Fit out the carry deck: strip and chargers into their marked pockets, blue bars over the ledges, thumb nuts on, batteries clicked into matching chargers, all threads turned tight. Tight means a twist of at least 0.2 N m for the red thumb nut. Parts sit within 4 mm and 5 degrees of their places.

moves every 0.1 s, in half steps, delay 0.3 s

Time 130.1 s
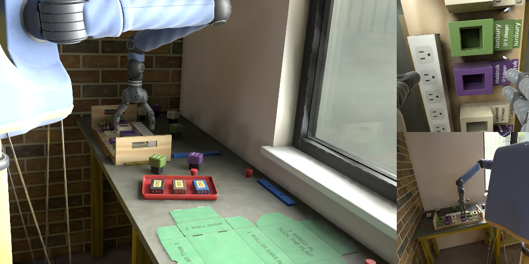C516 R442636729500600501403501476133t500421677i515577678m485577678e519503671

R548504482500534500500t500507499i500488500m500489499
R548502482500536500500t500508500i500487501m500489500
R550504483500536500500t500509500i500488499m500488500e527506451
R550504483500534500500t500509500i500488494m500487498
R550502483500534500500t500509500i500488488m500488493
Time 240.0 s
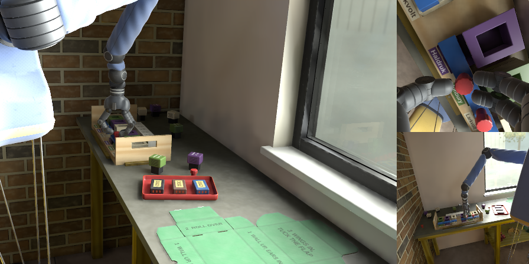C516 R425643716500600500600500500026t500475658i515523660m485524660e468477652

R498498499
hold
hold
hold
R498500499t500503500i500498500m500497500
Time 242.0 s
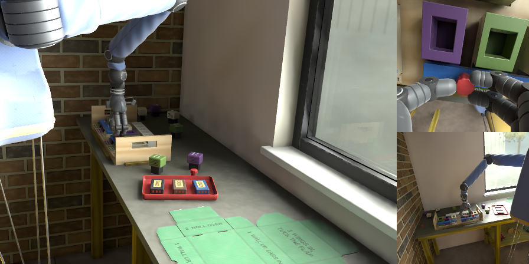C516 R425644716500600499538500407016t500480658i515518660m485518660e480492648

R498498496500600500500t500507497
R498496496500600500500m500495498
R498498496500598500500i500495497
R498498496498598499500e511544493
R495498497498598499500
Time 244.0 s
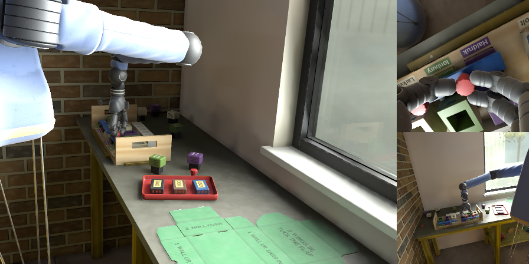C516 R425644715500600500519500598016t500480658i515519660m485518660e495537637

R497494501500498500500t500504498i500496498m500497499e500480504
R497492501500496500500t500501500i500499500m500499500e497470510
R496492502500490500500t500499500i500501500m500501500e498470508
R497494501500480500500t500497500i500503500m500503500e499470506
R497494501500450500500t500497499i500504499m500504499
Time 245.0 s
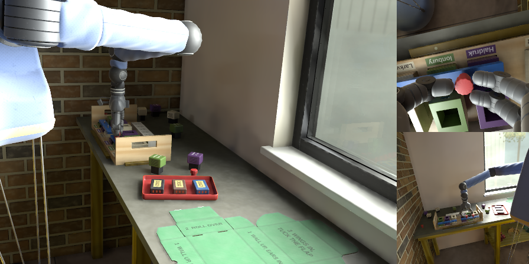C516 R425643715500600500478500598024t500476658i515523660m485522660e494528639

R497498501500402500500
R495498501500402500500
R496500500502402501500e490464508
R499496502502402501500
R500496500500402500500
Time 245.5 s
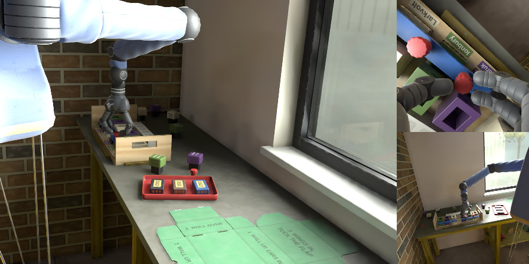C516 R425643716500600499409500541026t500475658i515523660m485523660e492517641

R497494501501406498500
R494500499500414500500e488482509
R496498500500414500500
R497498501502410501500
R497500501502404501500
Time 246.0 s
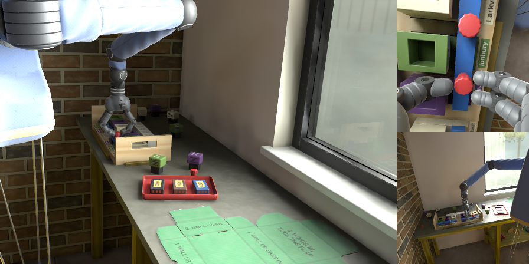C516 R425643716500600500412500452026t500475658i515523660m485523660e489507644

R496498500500400500500e473456514
R496498500501398498500
R496496500503398499500
R497496498500396500500e469456512
R498498499500396500500
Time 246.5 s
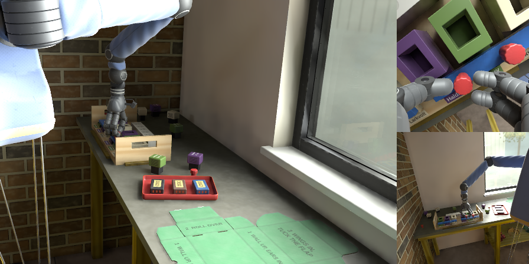C516 R425644716500600500484500401026t500475658i515523660m485523660e484497647

R498498499500398500500e465456512
R498498496500398500500
R497496498502396501500e457458514
R498496499502396501500
R501498498500398500500
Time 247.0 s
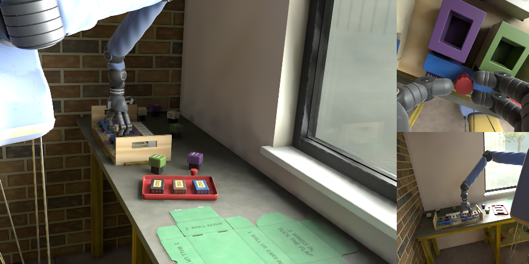C516 R425644716500600500574500433026t500475658i515523660m485523660e474484650

R499498497500398500500
R498498499500394500500e444466515
R499498497500416500500
R498498499500460500500
hold
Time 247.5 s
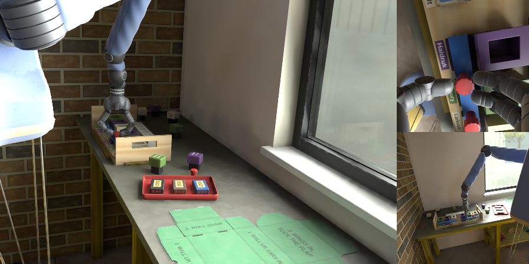C516 R425643716500600500599500516026t500475658i515523660m485523660e461472654

hold
hold
hold
R497498498500502500500t500505500i500496500m500496500
R497500498500504500500t500506500i500495500m500495500e521516496
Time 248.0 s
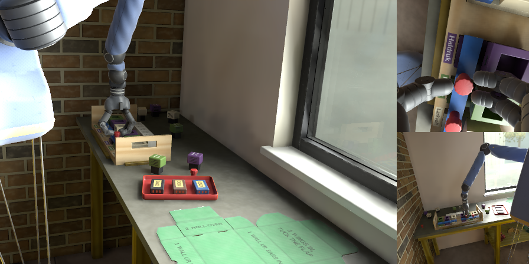C516 R425643716500600500585500552026t500475658i515523660m485523660e455468655

R497500498500508500500
R501500498500520500500t500499500i500501500m500501500
R498498499500554500500t500504497i500496498m500496498
R498498499500590500500t500511493i500491495m500491495
R497500501500604500500t500516491i500487493m500487493
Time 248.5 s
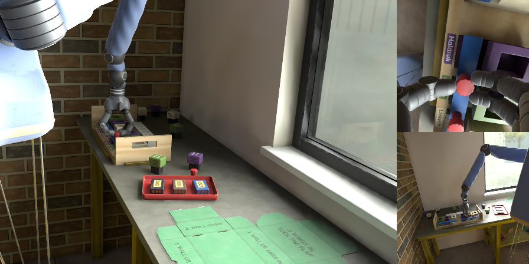C516 R425644716500600500588500547018t500479659i515520660m485520660e457470654

R498498499500604500500t500514492m500489494
R497498501498602499500t500515492i500486494m500489495e541546490
R498498499498602499500t500514493i500487494
R498498499500604500500i500487495m500490496
R498498499500604500500t500512494i500488495e542550485
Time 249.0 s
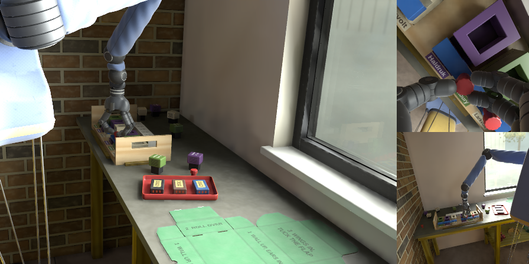C516 R425644716500600500593500464016t500480657i515520659m485518659e470480651

R498498499500602500500i500489495m500491496
R498498499500602500500t500511494m500492496
R499498497502602501500t500510495i500490495m500493496e535550484
R499498497502602501500i500491495
R498498496500602500500t500509496i500491496m500494497
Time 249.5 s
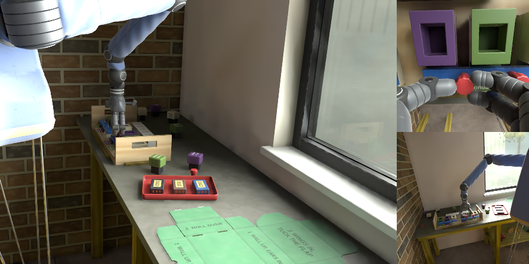C516 R425644716501600500530499405016t500480658i515519660m485518659e480492648

R498498496500600500500i500492496
R498498496500598500500t500508496e522546487
R498498496500598500500
R498498496501598498500
R496498495501598498500e512542491
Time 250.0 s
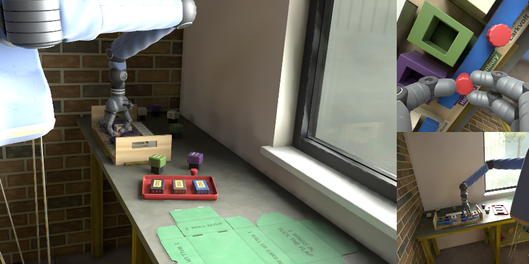C516 R425644716500600500431500428016t500480658i515519660m485518660e488506644

R496498495500598500500
R495498497498598499500
R495498497498598499500e503542495
R495498497500598500500
R495498497500598500500
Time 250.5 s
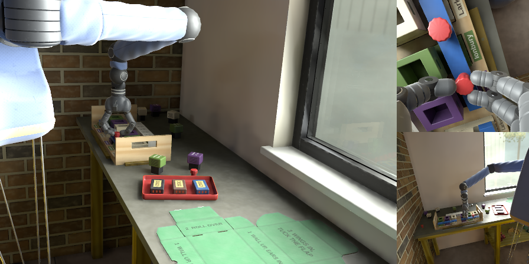C516 R426644716500600500401500514017t500480658i515519660m485518660e492517641

R495498497498596499500e499536497
R494498499498594499500
R494498499498594499500
R494498499498594499500e500528496
R494498499498588499500
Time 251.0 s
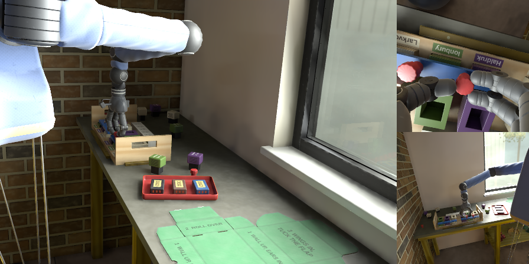C516 R426644715499600500453500588017t500480658i515520660m485518660e494528638

R496498500500558500500
hold
hold
R496498500498500499500
hold
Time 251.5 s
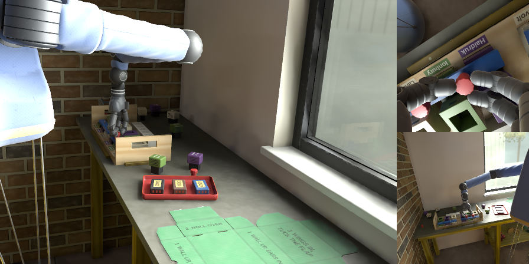C516 R425644715499600500522500598017t500480658i515520660m485518660e495536637

hold
R497496501500498500500t500506497i500493496m500495497e498490503
R497494501500496500500t500502499i500497499m500498499e496480507
R496494500500492500500t500499500i500501500m500501500e499472506
R497494501500482500500t500498500i500502500m500502500e499470506
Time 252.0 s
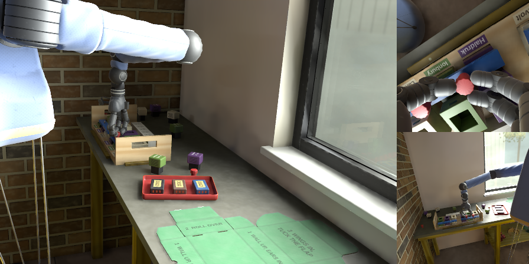C516 R425644715500600500522500598017t500480658i515520660m485518660e495536637

R497494501500450500500t500497500i500504500m500504500
R497494501500420500500e495466509
R498500499500406500500t500498500
R499498502500402500500m500502500
R499498502500402500500e488464512
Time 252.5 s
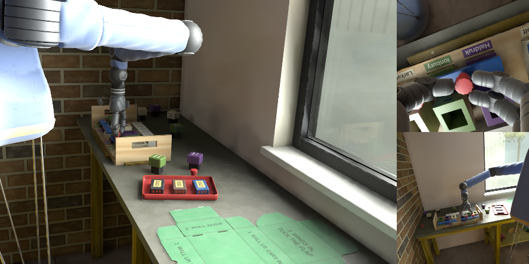C516 R425643715500600500493500600022t500477658i515522660m485521660e495528638

R499496502500402500500
R497498501503402499500
R496500500501402498500e488466512
R497496501500404500500
R497496501500410500500e484460511
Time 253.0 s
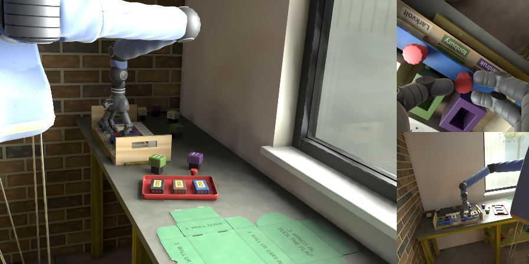C516 R426643716500600499421500561025t500475658i515524660m485523660e492517641

R499494502500414500500e491472506
R496498500500412500500
R496500500500408500500
R497498501502404501500
R496498500500402500500
